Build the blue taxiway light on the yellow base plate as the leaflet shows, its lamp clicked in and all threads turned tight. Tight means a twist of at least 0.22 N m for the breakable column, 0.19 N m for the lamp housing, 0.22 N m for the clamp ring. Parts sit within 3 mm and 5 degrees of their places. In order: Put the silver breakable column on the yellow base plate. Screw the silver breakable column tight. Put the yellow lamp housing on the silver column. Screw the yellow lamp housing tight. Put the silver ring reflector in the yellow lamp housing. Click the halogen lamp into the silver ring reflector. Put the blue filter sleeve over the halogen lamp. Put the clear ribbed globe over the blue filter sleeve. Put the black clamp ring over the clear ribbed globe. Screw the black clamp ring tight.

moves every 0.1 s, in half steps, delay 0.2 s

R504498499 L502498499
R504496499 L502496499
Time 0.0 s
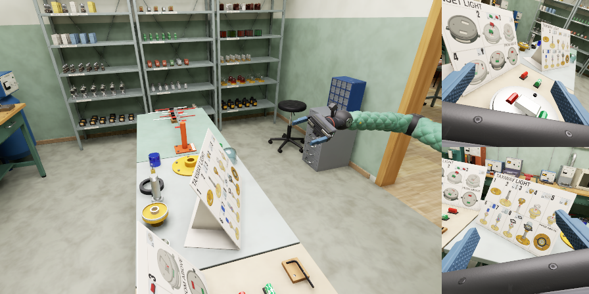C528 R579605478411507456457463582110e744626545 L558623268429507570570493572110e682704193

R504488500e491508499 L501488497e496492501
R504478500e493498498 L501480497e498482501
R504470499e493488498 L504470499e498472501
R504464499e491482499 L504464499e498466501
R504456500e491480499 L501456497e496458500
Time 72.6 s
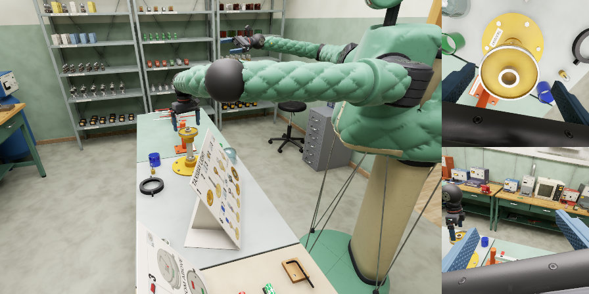C528 R503537626410507456457463582110e670554692 L456617523502600500419501441110e506536411

L493520393503472490500e518520437
L495524396501472491500e519518440
L496528396501470491500e523520439
L498530395500470489500e522526443
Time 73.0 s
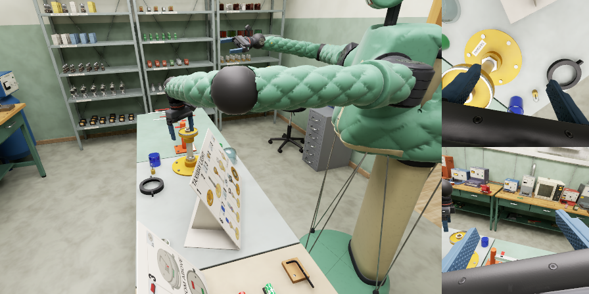C528 R503536625410507456457463582110e670555692 L454618501508600503435508425084e511537393

L496530394498470490500e525524445
L495530396499472492500e521522455
L494536395498472490500e524524453
L495534396498472490500
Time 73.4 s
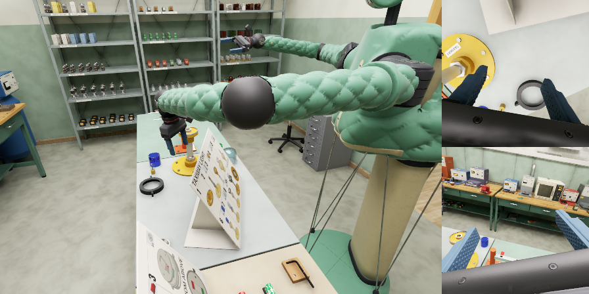C528 R503536626410507456457463582110e671554692 L453625479514599505454511412078e517541377

L497538398498472490500
L495538396498472490500
L495538396496472491500e518522471
L495538398495472489500e518516475
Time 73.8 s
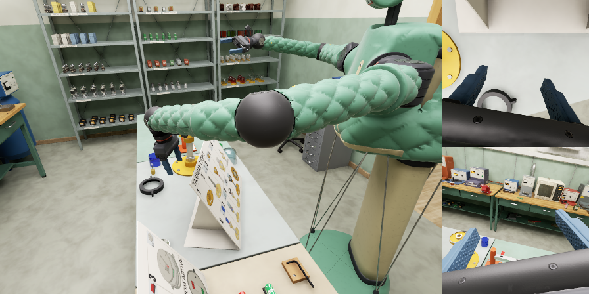C528 R503536626410507456457463582110e670554692 L451634457520598508474513404078e524545365

Re480540498 L495538396495470489500
L496540400495472489500
L497544398495472489500
L494540401494474491500e507522491
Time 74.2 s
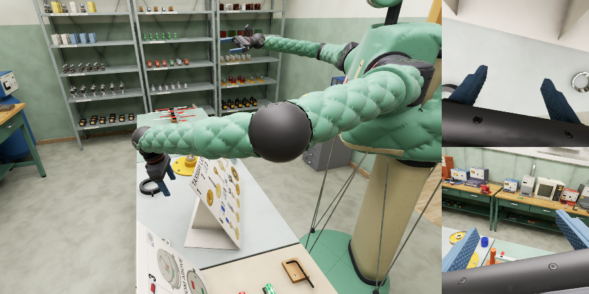C528 R503536626410507457457463582110e671554692 L450643435526596510497511401078e530548356

L494544401494474490500e505522496
L495544403494472490500e502524499
L496546405494472490500e501526502
L497544417494476490500
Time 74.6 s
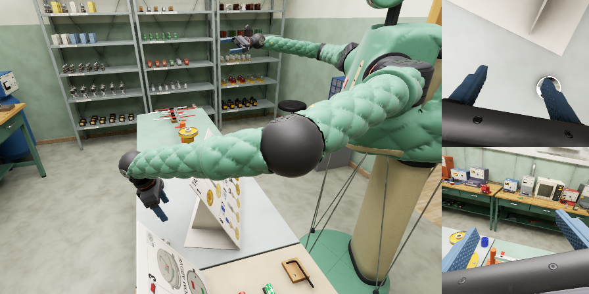C528 R503536626410507457457463582110e670554692 L448654411533594512520506402078e535554350

L500540435494482491500
L499530460496488495500
L501516480
hold
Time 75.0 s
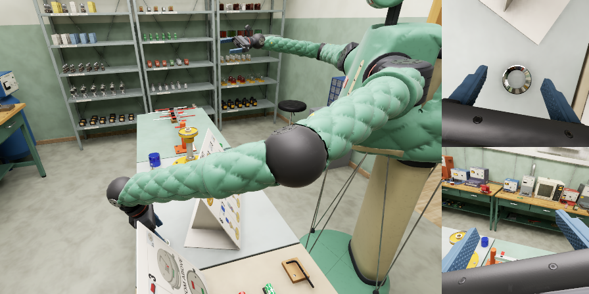C528 R503536625410507457457463582110e670554692 L447662398536592514533501406078e536558349

hold
L503496501500500500500
L500500500
L499518498
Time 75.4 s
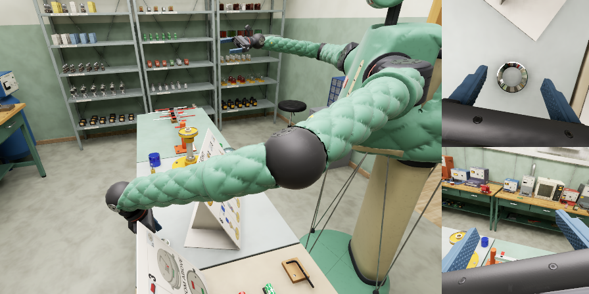C528 R503536625410507457457463582110e671554692 L447663396537592514535500406078e536559349

L501536497
L504538500
L506528500
L504514500
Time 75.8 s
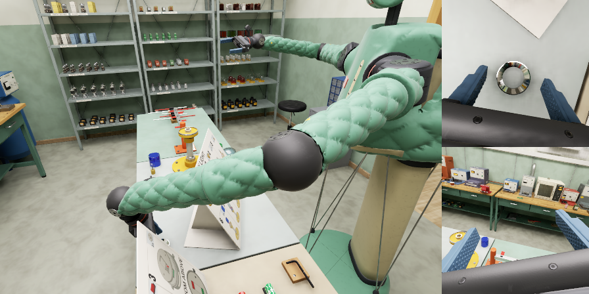C528 R503536625410507457457463582110e670554692 L447669396537592514535500406078e535561351

hold
hold
L502496499500500500469
L502498499
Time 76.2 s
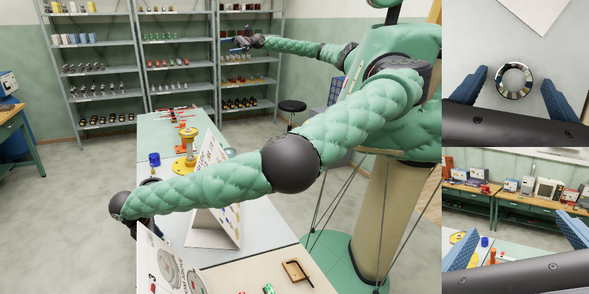C528 R503536625410507457457463582110e671554692 L447672397537592514535500406078e535563352

hold
hold
hold
hold
L502498499500500500495
hold
L502500499
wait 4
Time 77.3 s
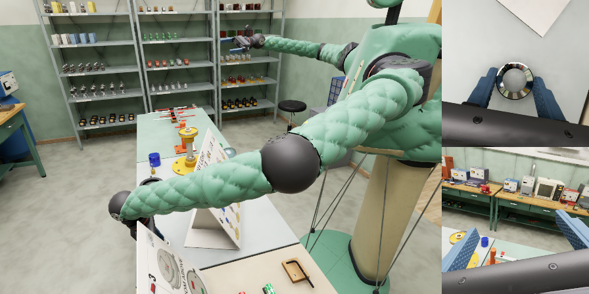C528 R503536625410507457457463582110e670554692 L447672397537592514535500406051e535563352

L505476522500490500500
L506452547500480500500e493480505
L506440569500472500500e493474505
L509438585500464500500e493478505
L510444593500462500500e492484507
